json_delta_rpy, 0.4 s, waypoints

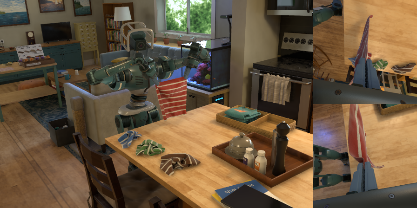R 437 -123 320, -1 57 -82, 100 3 1, 3. L 435 109 316, 2 -46 -89, 100 1 1, 2. Base. Camera 1977 -1176 843, -78 53 -33, 57 82 -5

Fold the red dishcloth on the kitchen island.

{"right": {"position": {"x": -13.6, "y": -2.9, "z": -2.7}, "rotation": {"roll": 2.8, "pitch": 0.0, "yaw": 0.0}, "grip": 0.05}, "left": {"position": {"x": -14.9, "y": 1.9, "z": -2.3}, "rotation": {"roll": -0.7, "pitch": 0.0, "yaw": 0.0}, "grip": 0.00}, "base": {"forward": 0.2, "left": -0.1, "turn_left": 0.0}}
